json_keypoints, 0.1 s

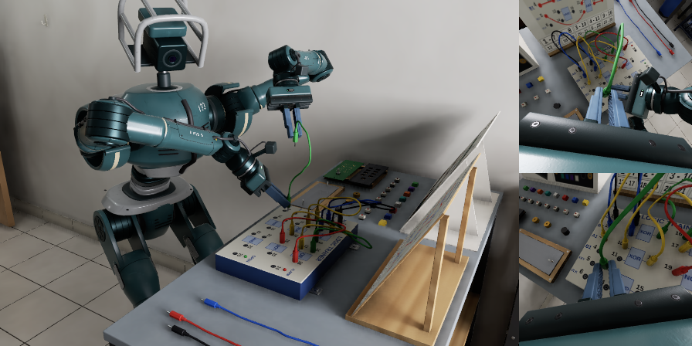R 438 78 97, 45 55 -70, 78 -63 1, 12. L 417 133 263, 52 -30 -80, -50 -87 0, 11. Base. Camera 1209 -728 600, -68 64 -36, 68 73 0
{"right": {"points": [383.7, 11.9, 181.5, 425.7, 87.6, 96.8, 450.2, 67.7, 97.0]}, "left": {"points": [353.8, 168.9, 359.1, 408.9, 119.7, 263.2, 424.6, 147.0, 263.4]}, "base": [0.0, 0.0, 0.000]}

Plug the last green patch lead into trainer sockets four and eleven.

{"right": {"points": [397.5, 14.9, 176.2, 452.5, 84.8, 95.1, 467.0, 70.7, 95.2]}, "left": {"points": [367.6, 175.0, 306.5, 428.3, 128.6, 213.3, 438.5, 146.3, 213.4]}}
